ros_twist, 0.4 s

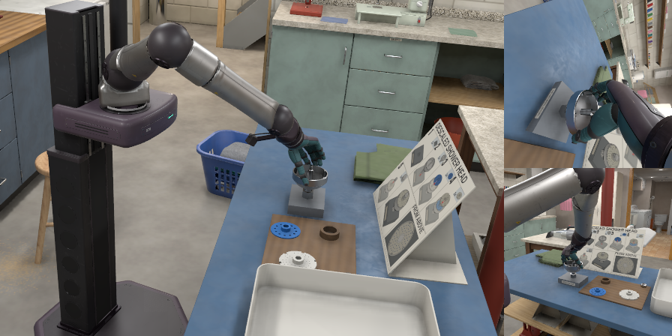R 577 135 937, 44 9 -89, -16 99 1, 92, tips 15 -6 124, 22 101 125, 4 101 126, -13 96 121, -28 96 107. Base. Camera 984 -1379 1701, -32 84 -44, 92 39 7

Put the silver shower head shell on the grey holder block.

twist: {linear: {x: -0.001, y: -0.001, z: -0.024}, angular: {x: 0.00, y: 0.00, z: 0.00}}
gripper: {position: 0.077}
thumb: {thumb_x: -0.002, thumb_y: -0.003, thumb_z: 0.000}
index: {index_x: -0.002, index_y: 0.002, index_z: -0.002}
middle: {middle_x: 0.000, middle_y: 0.000, middle_z: 0.000}
ring: {ring_x: 0.000, ring_y: 0.000, ring_z: 0.000}
little: {little_x: 0.000, little_y: 0.000, little_z: 0.000}
cmd_vel: {linear: {x: 0.000, y: 0.000}, angular: {z: 0.000}}
